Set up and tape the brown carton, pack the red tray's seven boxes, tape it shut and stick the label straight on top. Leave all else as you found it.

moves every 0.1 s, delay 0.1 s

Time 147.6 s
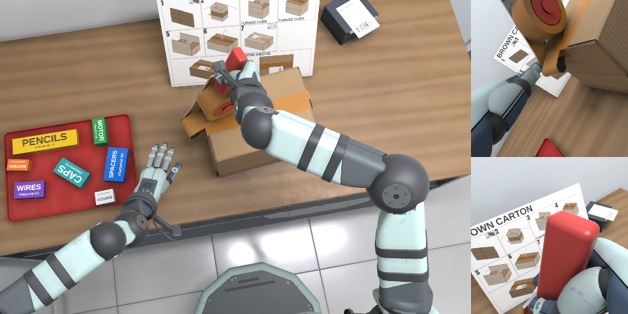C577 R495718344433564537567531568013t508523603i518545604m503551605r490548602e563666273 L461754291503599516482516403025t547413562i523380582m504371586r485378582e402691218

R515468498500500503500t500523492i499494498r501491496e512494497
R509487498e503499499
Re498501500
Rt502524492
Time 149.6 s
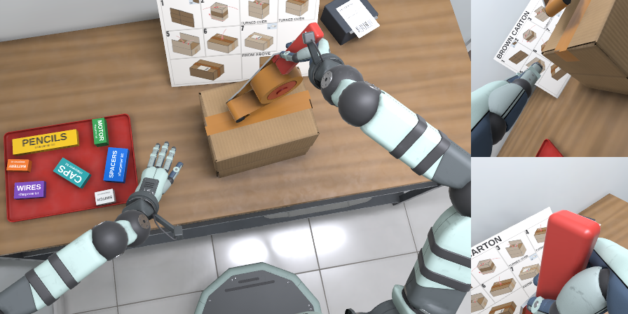C577 R528706351428559536564538567013t510522603i518545605m503551605r489547601e594665269 L461754291503599516482516403025t547413562i523380582m504371586r485379582e402691219

R560497510500500503500
R561498511499500503500
R561498512499500503500
R560497511t504524492
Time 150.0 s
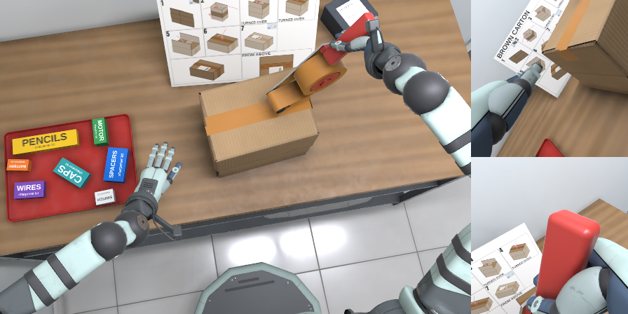C577 R557706357426557536563540567013t511522603i518545604m503551605r489546600e610670265 L461754291503599516482516403025t547413562i523380582m504371586r485379582e402691219

R558499510499500502500
R550515507498499503500
R541535503497498503500e519526500
R536546500497497502500
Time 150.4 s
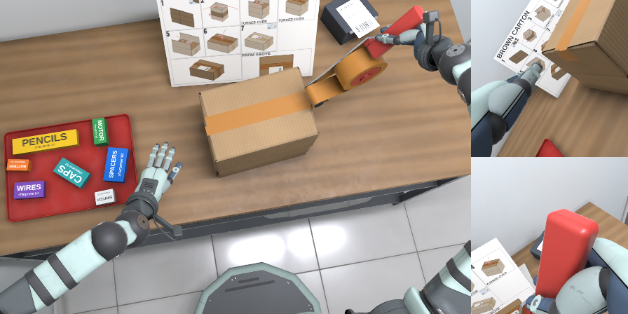C577 R580710361423555534560544566013t512523604i518545604m503551604r490546600e619675261 L461754291503599516482516403025t547413562i523380582m504371586r485379582e402691219

R536547500497497503500
R535547500497497503500
R535546499497498503500
R535546499497498502500
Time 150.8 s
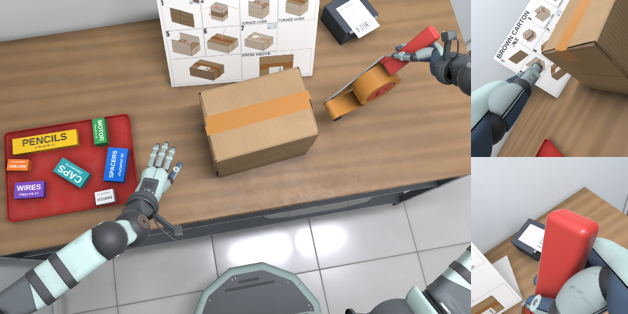C577 R596732362420553528556549567012t512523604i518545604m503551604r490546600e626687261 L461754291503599516482516403025t547413562i523380582m504371586r485378582e402691219

R533544499497496501500
R519525493502488496500
R502502485508479490500
R493489480511475487500
